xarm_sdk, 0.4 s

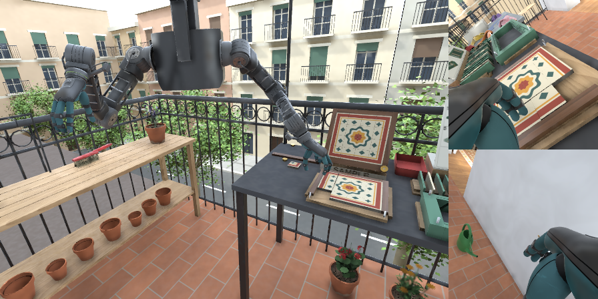R 557 -243 375, 0 0 -100, 100 0 0, 96, tips 15 -12 123, 21 106 124, 4 106 125, -13 107 122. L 285 573 65, 1 2 -100, -50 -87 -2, 61, tips 15 -9 124, 24 -86 125, 6 -85 125, -10 -40 66. Base. Camera 1209 273 533, -93 -10 -36, -8 99 -6
right.set_servo_cartesian([556.6, -243.4, 375.0, -180.0, -0.1, 90.1])
right.set_gripper_position(850)
right.move_thumb(15.0, -12.0, 123.1)
right.move_index(21.1, 105.6, 124.2)
right.move_middle(4.0, 106.3, 125.3)
right.move_ring(-12.5, 106.7, 121.6)
left.set_servo_cartesian([284.7, 573.2, 64.8, -178.7, 0.3, -30.0])
left.set_gripper_position(544)
left.move_thumb(15.0, -9.0, 124.1)
left.move_index(23.8, -85.5, 125.4)
left.move_middle(6.5, -85.3, 125.3)
left.move_ring(-9.9, -40.4, 65.7)
base.move(0.0, 0.0, 0.0)

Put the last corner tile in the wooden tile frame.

right.set_servo_cartesian([556.6, -243.5, 374.9, -180.0, 0.0, 90.0])
left.set_servo_cartesian([171.5, 537.2, 64.5, -180.1, 0.6, -30.5])
left.set_gripper_position(545)
left.move_thumb(15.1, -8.7, 124.1)
left.move_index(23.7, -85.8, 125.4)
left.move_middle(6.5, -85.6, 125.4)
left.move_ring(-9.9, -40.4, 65.1)
base.move(-0.1, 0.0, 0.0)
